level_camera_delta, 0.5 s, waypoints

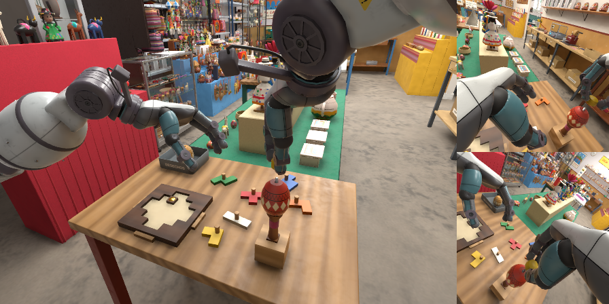R 84 216 386, 0 100 2, 6 -2 100, 18, tips 21 38 153, 33 77 154, 9 77 154. L -61 250 482, 58 71 -39, -55 0 -83, 78, tips 22 -8 154, 34 -107 155, 9 -107 155. Base. Camera 470, -2 46 89, 100 4 0

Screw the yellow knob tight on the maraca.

R498500502499500500485t500517495i499494498m500491496 L500500500500500500501t500501500i500500500m500500500 B500500500
